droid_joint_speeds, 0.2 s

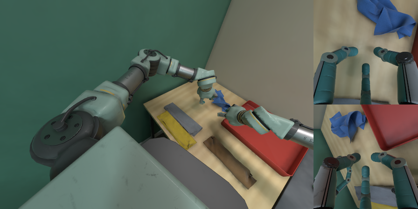R joints 87 28 -105 107 -154 64 72, 591 -36 100, 57 30 -77, -80 -3 -60, 25, tips 0 -21 147, 18 11 147, -18 10 147. L joints 87 26 -103 84 -133 65 -12, 658 101 78, 46 -14 -88, 36 -87 33, 37, tips 0 27 147, 23 -13 147, -23 -13 147. Torso joints 361. Base. Camera 86 49 591, 49 41 -77, 64 -77 0

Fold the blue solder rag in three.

[0.00, 0.00, 0.00, 0.00, 0.00, 0.00, 0.00, 0.82, 0.000, 0.000, 0.000, 0.000, 0.000, 0.000, 0.000, 0.000, 0.000, -0.09, -0.15, -0.04, -0.12, -0.23, -0.20, -0.05, 0.74, 0.000, 0.000, 0.000, 0.000, 0.000, 0.000, 0.000, 0.000, 0.000, 0.000, 0.000, 0.000, 0.00]
